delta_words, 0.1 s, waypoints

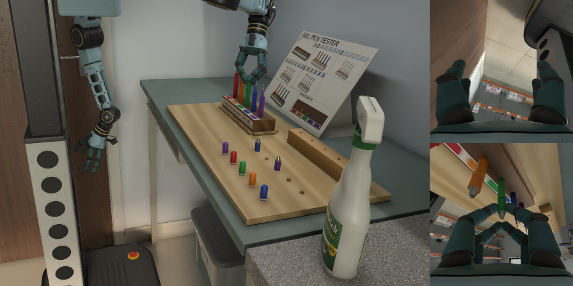R 114 260 1106, -14 91 -40, 95 0 -32, 9, tips 18 -11 131, 19 13 131, -19 7 130, -19 -4 130. L -499 680 1344, -51 86 -9, 55 25 -79, 112, tips 19 66 131, 19 -66 131, -19 -66 131, -19 66 131. Base. Camera 1323, 2 40 92, 100 -5 0

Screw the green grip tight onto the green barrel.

R left 10 away 8 cw 52 close 9t500508497i500487495m500489495r500511494 L near 1 tipaway 0r500500500 B500500500
